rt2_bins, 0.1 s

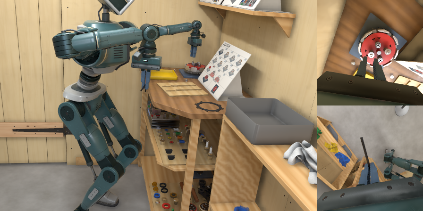R 382 -356 1027, 0 0 -100, -99 -13 0, 4. L 376 664 975, 0 0 -100, 69 -72 0, 19. Base. Camera 758 -1472 1388, -25 90 -35, 95 30 7

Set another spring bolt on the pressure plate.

0 128 128 128 128 128 128 254 122 127 126 128 128 165 212 128 128 128
